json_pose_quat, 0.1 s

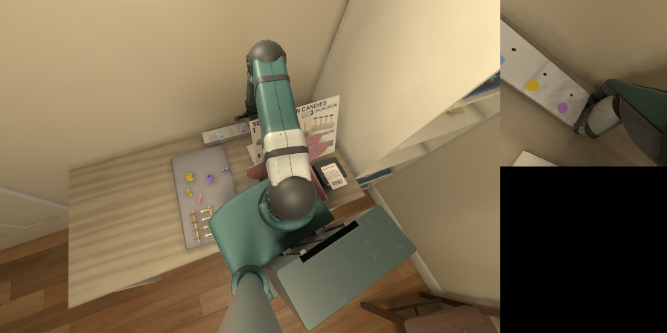R 549 -173 23, -34 8 -94, 90 -27 -35, 14, tips 12 27 124, 15 68 125, 7 43 72. Base. Head -30 66. Camera -8 142 944, 36 -20 -91, -49 -87 0
{"arm": {"position": [0.549, -0.173, 0.023], "rotation": [0.135, -0.788, -0.589, 0.115], "gripper": 0.014, "thumb": [0.012, 0.027, 0.124], "index": [0.015, 0.068, 0.125], "middle": [0.007, 0.043, 0.072]}, "base": [0.000, 0.000, 0.000], "head": [-0.515, 1.148]}

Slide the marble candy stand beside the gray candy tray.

{"arm": {"position": [0.555, -0.136, 0.022], "rotation": [0.134, -0.786, -0.594, 0.106], "thumb": [0.015, 0.026, 0.124], "index": [0.015, 0.067, 0.125], "middle": [0.007, 0.044, 0.071]}}
